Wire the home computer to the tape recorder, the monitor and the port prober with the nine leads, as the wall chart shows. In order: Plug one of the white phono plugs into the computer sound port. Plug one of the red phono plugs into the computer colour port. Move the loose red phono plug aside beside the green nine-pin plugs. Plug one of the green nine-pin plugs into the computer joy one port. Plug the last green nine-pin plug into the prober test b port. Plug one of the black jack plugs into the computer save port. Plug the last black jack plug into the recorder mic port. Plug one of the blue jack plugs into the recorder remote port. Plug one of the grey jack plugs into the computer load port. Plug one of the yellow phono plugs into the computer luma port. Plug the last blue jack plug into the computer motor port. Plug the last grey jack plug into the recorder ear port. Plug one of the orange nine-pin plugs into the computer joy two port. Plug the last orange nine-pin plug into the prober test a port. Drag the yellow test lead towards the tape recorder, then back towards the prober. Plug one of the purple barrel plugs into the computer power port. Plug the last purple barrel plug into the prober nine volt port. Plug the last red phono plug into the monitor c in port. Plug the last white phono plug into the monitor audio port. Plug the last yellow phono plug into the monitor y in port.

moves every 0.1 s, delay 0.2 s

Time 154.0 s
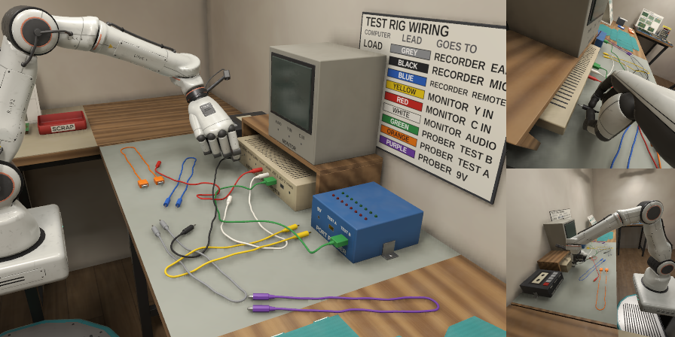C524 R483622543525596512537502407000t525556654i527581657m509563590r486561580l469559573e375526503

R502500500
R502499500
R502499501
R503499501
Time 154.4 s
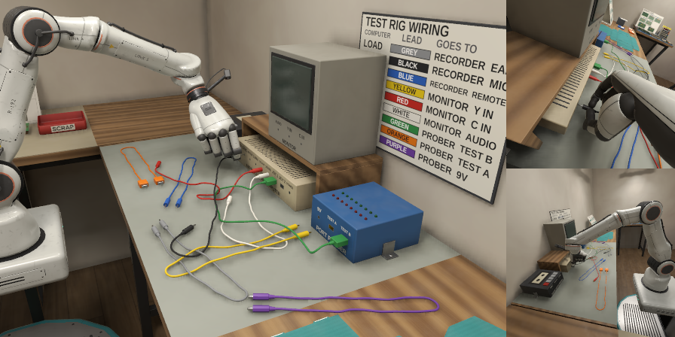C524 R484622544525596512537502407000t525556654i527581657m509563590r486561580l469559573e375527503

R504498502
R503498501
R502498501
hold
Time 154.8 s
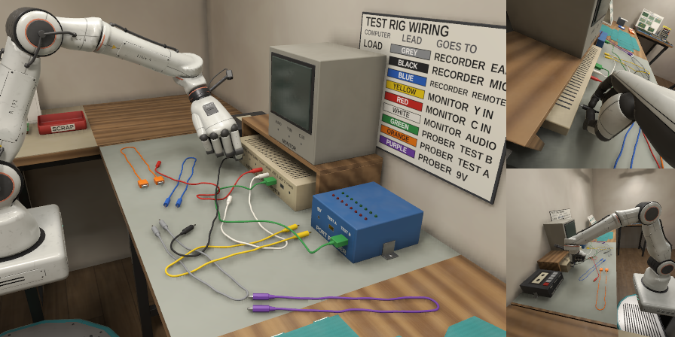C524 R485622545524596512537502407000t525556654i527581657m509563590r486561580l469559573e377527504

hold
hold
hold
hold
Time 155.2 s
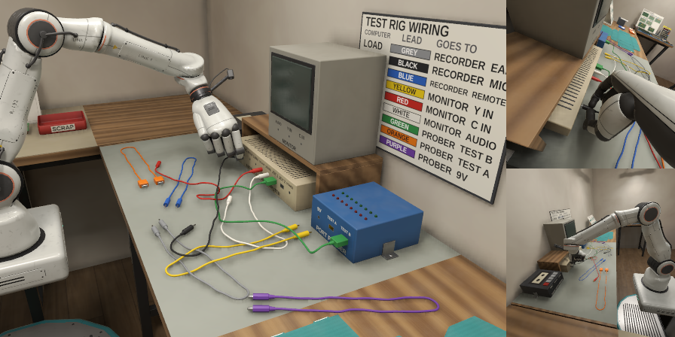C524 R486622545524596512537502407000t525556654i527581657m509563590r486561580l469559573e377527504

hold
hold
Rt505523486m500501499
hold
